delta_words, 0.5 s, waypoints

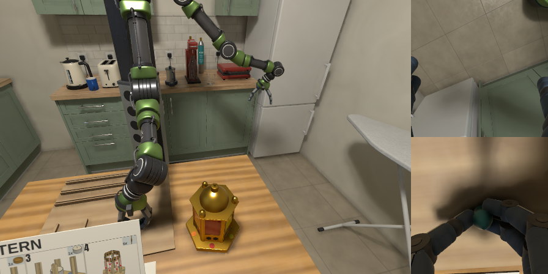R -220 600 391, 0 100 0, 98 0 21, 7, tips 0 -12 144, 12 12 146, -12 11 146. L 395 531 1305, 0 100 0, -95 0 31, 126, tips 0 75 145, 12 -74 147, -12 -74 147. Base. Camera 1484, 1 54 84, 100 -1 0

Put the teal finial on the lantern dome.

R right 10 up 30 near 1 ccw 1 close 7t500515493i500487494m500487494 L right 0 B500500500
